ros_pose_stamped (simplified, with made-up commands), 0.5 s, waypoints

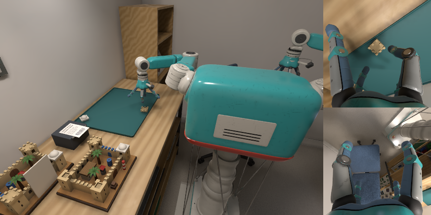R 345 -240 260, 0 0 -100, 0 100 0, 126, tips 0 -73 123, 72 0 123, 0 72 123, -72 0 123. L 204 505 101, -1 0 -100, -98 -19 1, 64, tips 0 40 123, 93 0 112, 0 -37 124, -92 0 112. Base. Camera -661 158 632, 81 22 -54, 27 -96 1
right_pose: {position: {x: 0.3448, y: -0.2396, z: 0.2603}, orientation: {x: 0.000, y: -1.000, z: 0.000, w: 0.001}}
right_gripper: {position: 0.1261}
right_thumb: {thumb_x: 0.0000, thumb_y: -0.0726, thumb_z: 0.1232}
right_index: {index_x: 0.0724, index_y: 0.0000, index_z: 0.1233}
right_middle: {middle_x: 0.0000, middle_y: 0.0724, middle_z: 0.1233}
right_ring: {ring_x: -0.0724, ring_y: 0.0000, ring_z: 0.1233}
left_pose: {position: {x: 0.2039, y: 0.5053, z: 0.1009}, orientation: {x: 0.771, y: -0.637, z: -0.003, w: 0.004}}
left_gripper: {position: 0.0636}
left_thumb: {thumb_x: 0.0000, thumb_y: 0.0402, thumb_z: 0.1234}
left_index: {index_x: 0.0927, index_y: 0.0000, index_z: 0.1116}
left_middle: {middle_x: 0.0000, middle_y: -0.0369, middle_z: 0.1235}
left_ring: {ring_x: -0.0925, ring_y: 0.0000, ring_z: 0.1118}
base: {forward: 0.0000, left: 0.0000, turn_left: 0.000}

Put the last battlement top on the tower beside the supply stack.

right_pose: {position: {x: 0.3446, y: -0.2396, z: 0.2604}, orientation: {x: 0.000, y: -1.000, z: 0.000, w: 0.000}}
left_gripper: {position: 0.0568}
left_thumb: {thumb_x: 0.0000, thumb_y: 0.0349, thumb_z: 0.1233}
left_index: {index_x: 0.0958, index_y: 0.0000, index_z: 0.1089}
left_middle: {middle_x: 0.0000, middle_y: -0.0354, middle_z: 0.1234}
left_ring: {ring_x: -0.0954, ring_y: 0.0000, ring_z: 0.1093}
base: {forward: -0.0001, left: 0.0000, turn_left: 0.000}
